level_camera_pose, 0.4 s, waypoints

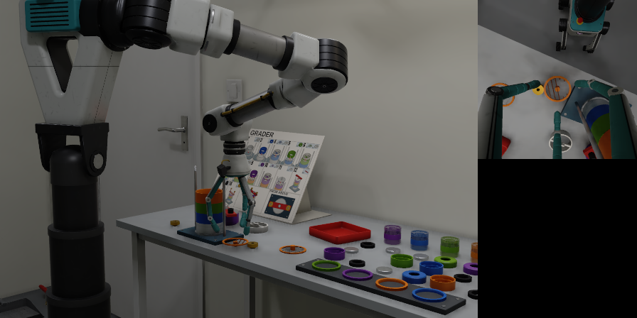R -12 430 1660, 0 100 0, -60 0 80, 83, tips 0 -48 199, 42 24 200, -42 24 200. Base. Camera 1283, 0 14 99, 100 1 0
R497607665500600500440500580083t500500500i500500500m500500500 B500500500

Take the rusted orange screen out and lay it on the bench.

R497617665500600500440500580084
